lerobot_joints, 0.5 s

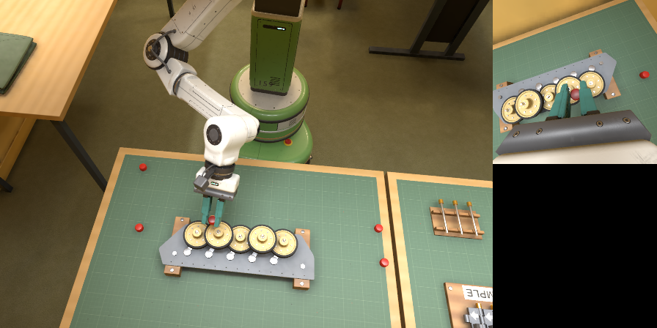R joints -112 -50 71 119 14 -77 -119, 853 -28 131, 61 -4 -79, -6 -100 0, 21. Torso joints 573. Base. Camera 1162 107 949, -50 -9 -86, -20 98 1
{"j1.pos": -111.8, "j2.pos": -50.1, "j3.pos": 71.3, "j4.pos": 119.4, "j5.pos": 14.2, "j6.pos": -76.6, "j7.pos": -118.6, "grip.pos": 22, "t1.pos": 572.7, "forward.pos": 0.0, "left.pos": 0.0, "turn_left.pos": 0.0}

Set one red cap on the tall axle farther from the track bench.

{"j1.pos": -115.5, "j2.pos": -50.1, "j3.pos": 72.4, "j4.pos": 115.7, "j5.pos": 14.6, "j6.pos": -73.5, "j7.pos": -119.1, "grip.pos": 0, "t1.pos": 572.7, "forward.pos": 0.0, "left.pos": 0.0, "turn_left.pos": 0.0}
